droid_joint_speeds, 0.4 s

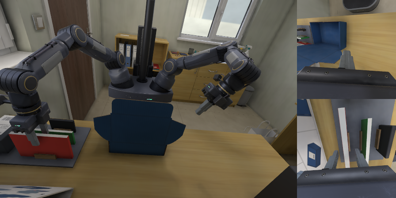R joints 14 54 5 46 -24 77 -96, 630 -364 124, 0 0 -100, -100 0 0, 45. L joints 44 43 61 74 -29 83 10, 522 244 225, -4 -47 -88, 7 88 -47, 0. Torso joints 484. Base. Camera 999 -25 560, -85 8 -53, 2 99 12

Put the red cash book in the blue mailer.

[0.00, 0.01, 0.00, -0.01, 0.00, 0.01, 0.00, 0.93, 0.00, 0.00, 0.00, 0.00, 0.00, 0.00, 0.00, 1.00, 0.000, 0.000, 0.000, 0.000]
